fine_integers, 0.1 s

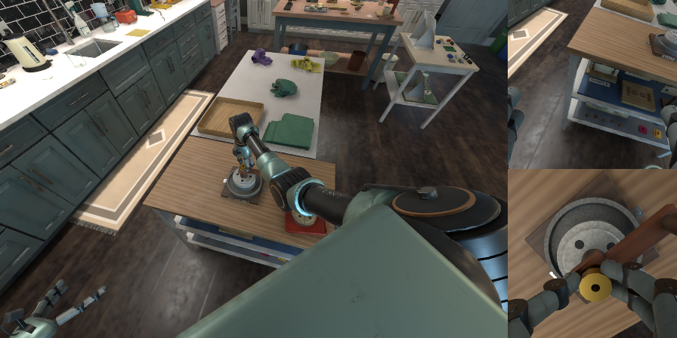R 618 -275 160, 0 -1 -100, -98 -18 0, 21, tips 0 -19 145, 12 16 145, -12 22 147. L 431 366 180, 65 -57 -50, -56 -81 18, 126, tips 0 75 145, 12 -74 147, -12 -74 147. Base. Head -30 52. Camera 119 -39 841, 53 -31 -79, -50 -87 0
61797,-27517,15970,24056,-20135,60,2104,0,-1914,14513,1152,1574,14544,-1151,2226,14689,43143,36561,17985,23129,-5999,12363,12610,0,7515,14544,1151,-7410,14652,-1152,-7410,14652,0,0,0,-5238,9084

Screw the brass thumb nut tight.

61647,-27083,15962,24033,-20270,-83,661,0,-1490,14361,1152,1872,14578,-1152,1519,14509,43131,36649,17951,23117,-5993,12377,12610,0,7516,14543,1152,-7410,14652,-1151,-7410,14652,-12,1,3,-5232,9086
